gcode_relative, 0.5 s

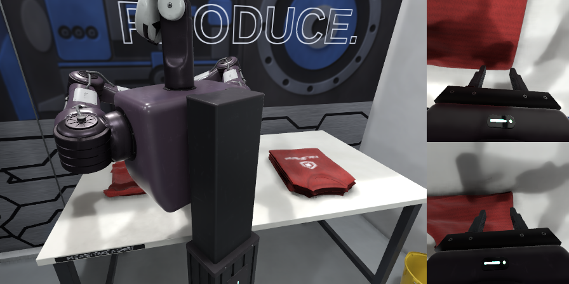R 497 -240 885, 0 0 -100, -50 -87 -1, 54. L 311 -132 885, 0 1 -100, -49 -87 -1, 54. Base. Camera -428 319 1400, 68 -61 -41, -67 -75 1

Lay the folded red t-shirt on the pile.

T1 G91 G1 X-11.1 Y-19.4 Z-16.9
T2 G91 G1 X-10.4 Y-19.2 Z-16.9
